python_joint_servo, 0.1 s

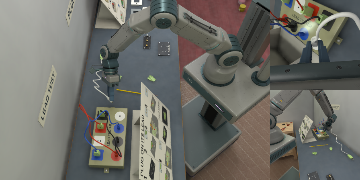R joints 30 46 -13 102 63 55 -76, 541 -225 136, 38 48 -79, -9 -83 -55, 13. Torso joints 598. Base. Camera 844 381 1238, -32 -44 -84, -80 60 -1
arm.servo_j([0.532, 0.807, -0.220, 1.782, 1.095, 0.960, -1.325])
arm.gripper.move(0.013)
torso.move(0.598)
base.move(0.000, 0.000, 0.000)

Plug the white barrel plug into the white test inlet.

arm.servo_j([0.548, 0.792, -0.176, 1.832, 1.127, 0.891, -1.527])
arm.gripper.move(0.000)
